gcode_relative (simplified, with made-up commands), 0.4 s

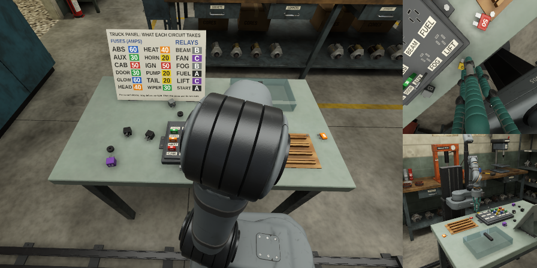R 303 75 49, 2 -3 -100, -1 -100 3, 25. Base. Head 2 54. Camera 13 171 646, 59 2 -81, 3 -100 0

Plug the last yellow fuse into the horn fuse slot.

G91 G1 X29.9 Y-70.0 Z4.8 A-4.8 B-3.1 C0.3 S42.7
